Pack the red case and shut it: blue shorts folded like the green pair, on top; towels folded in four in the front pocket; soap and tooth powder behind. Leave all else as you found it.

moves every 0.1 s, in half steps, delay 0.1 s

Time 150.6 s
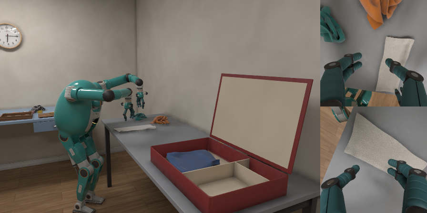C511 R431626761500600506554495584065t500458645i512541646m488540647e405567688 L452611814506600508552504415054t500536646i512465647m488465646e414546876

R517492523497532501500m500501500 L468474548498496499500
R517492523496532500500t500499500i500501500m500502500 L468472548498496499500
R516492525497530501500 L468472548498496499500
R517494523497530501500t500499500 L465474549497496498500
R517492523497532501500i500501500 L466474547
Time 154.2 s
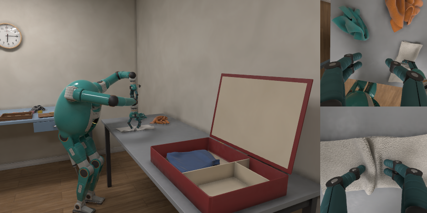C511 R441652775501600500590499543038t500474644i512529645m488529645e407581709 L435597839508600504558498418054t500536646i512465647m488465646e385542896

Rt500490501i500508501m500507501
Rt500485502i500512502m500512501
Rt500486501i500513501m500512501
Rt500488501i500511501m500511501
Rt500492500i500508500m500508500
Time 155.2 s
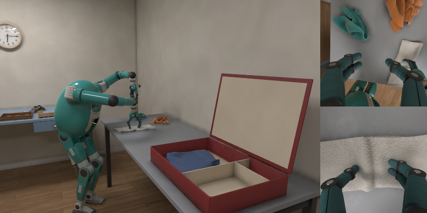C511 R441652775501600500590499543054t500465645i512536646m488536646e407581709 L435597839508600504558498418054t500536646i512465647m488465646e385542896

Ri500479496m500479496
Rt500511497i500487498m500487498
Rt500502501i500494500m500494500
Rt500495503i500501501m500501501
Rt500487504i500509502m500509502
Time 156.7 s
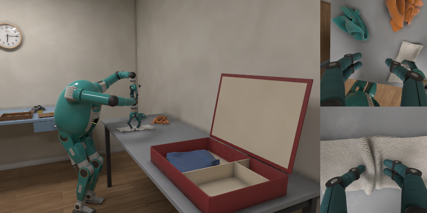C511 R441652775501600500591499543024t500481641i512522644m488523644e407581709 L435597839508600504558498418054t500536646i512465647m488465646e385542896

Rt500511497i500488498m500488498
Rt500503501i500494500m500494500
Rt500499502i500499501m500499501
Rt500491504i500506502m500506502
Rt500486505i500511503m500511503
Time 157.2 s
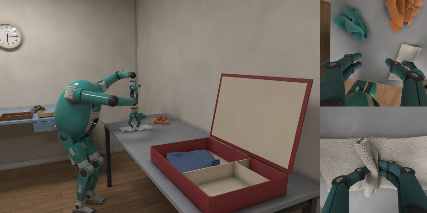C511 R441652775500600500590500543017t500484642i512518644m488518644e407581709 L435597839508600504558498418054t500536646i512465647m488465646e385542896

Rt500486504i500511503m500511503
Rt500488502i500510502m500510502
Rt500491501i500508501m500508501
Ri500507501
Rt500501501i500501501m500500501
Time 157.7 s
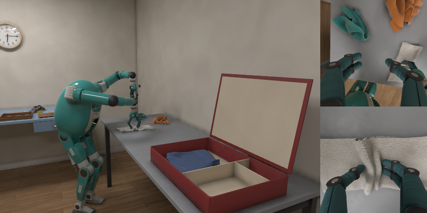C511 R441652775501600500590499543043t500468645i512529646m488529646e407581709 L435597839508600504558498418054t500536646i512465647m488465646e385542896

Rt500510498i500493499m500493499
Rt500521494i500484496m500484496
Rt500528489i500478493m500478493
Rt500520492i500483495m500483495
Rt500509498i500490498m500490498
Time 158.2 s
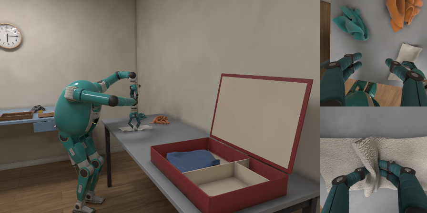C511 R441652775500600500590500543010t500488640i512515643m488515643e407581709 L436597839508600504558498418054t500536646i512465647m488465646e385542896

Rt500504500i500494500m500494500
Rt500501501i500497500m500496500
Rt500492504i500505502m500504502
Rt500491504i500505502m500505502
Rt500493503m500504502
Rt500505499i500496499m500496499
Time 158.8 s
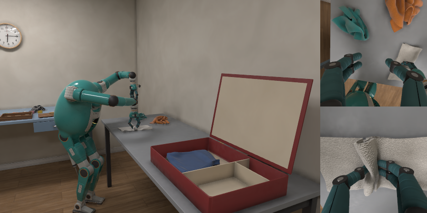C511 R441652775501600500590499543019t500481645i512517646m488518646e407581709 L435597839508600504558498418054t500536646i512465647m488465646e385542896

Rt500515494i500489496m500489496
Rt500521491i500485494m500484494
Rt500520491i500484494m500484494
Rt500520490i500484494m500483493
Rt500520489i500484494m500483493
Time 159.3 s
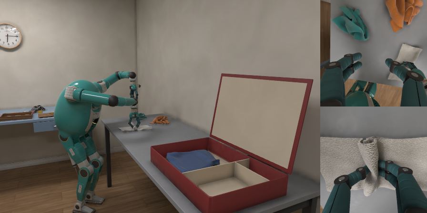C511 R441652775501600500590499543008t500487643i512512644m488513645e407581709 L435597839508600504558498418054t500536646i512465647m488465646e385542896

Rt500521489i500484493m500482493
hold
Ri500484493
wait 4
R500484500e503484499
R500464500e504472498
R500452500i500484493
R500452500
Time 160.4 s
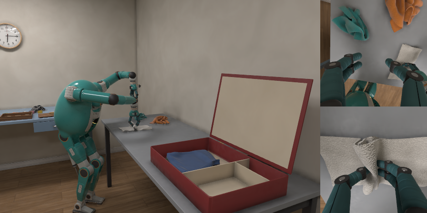C511 R441646775501600500590499543008t500488643i512512644m488513645e407577708 L436597839508600504558498418054t500536646i512465647m488465646e385542896

R500454500
R501450498
R501440491499502502500
R502430485499504502500
R503426483500506500500
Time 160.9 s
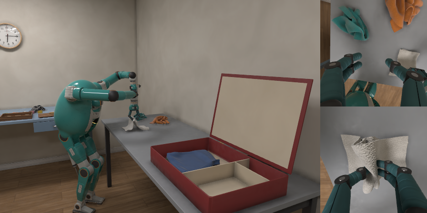C511 R441630773500600500591500541007t500487643i512512644m488513645e408569706 L436597839508600504558498418054t500536646i512465647m488465646e385542896

R503426483502506501500e500454484
R501426482501506503500
R501424482499506502500
R503424483500506500500
R503428479500508500500
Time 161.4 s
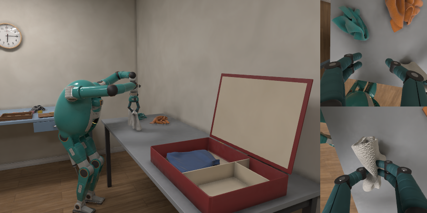C511 R441610769500600501593500536007t500488643i512512644m488513645e407557701 L436597839508600504558498418054t500536646i512465647m488465646e385542896

R500446456498514499500
R498462435499520497500
R496470422500522496500
R497472420500522496500t500521489e478480430
R496472422499522497500e474478432
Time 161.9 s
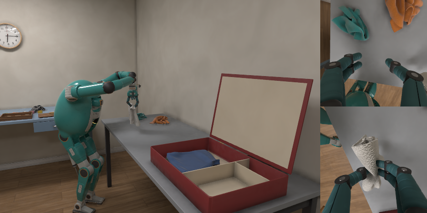C511 R441599752504600500598496520007t500488643i512511644m488513645e403551686 L436597839508600504558498418054t500536646i512465647m488465646e385542896

R498470423499522497500i500484493m500482492
R498470423499524497500
R496470422499524497500
R496472422499522497500 L500500500
R498470423500522496500
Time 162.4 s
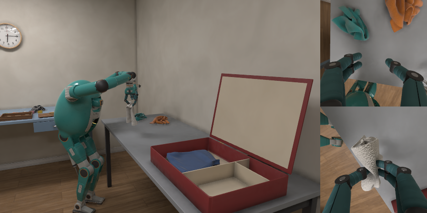C511 R440591731507600499600493500006t500488643i512511644m488513645e394548670 L435597839508600504558498418054t500536646i512465647m488465646e385542896

R498470423500524496500
R496472422499524497500
R496472422499522497500e457482455
R498474427499520497500
R498482455499514497500
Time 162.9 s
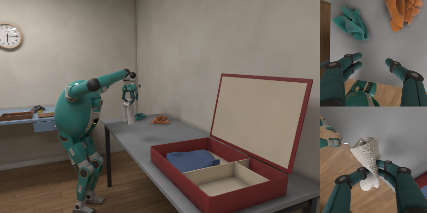C511 R439583710510599498597489479006t500489643i512511644m488513645e383544657 L436597839508600503558498418054t500536646i512465647m488465646e385542896

hold
hold
hold
hold
hold
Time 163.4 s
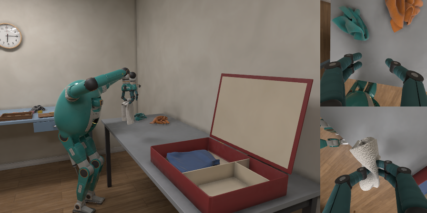C511 R439582708511599497597489477006t500489643i512511644m488513645e382544657 L436597839508600504558498418054t500536646i512465647m488465646e385542896

hold
hold
hold
hold
hold
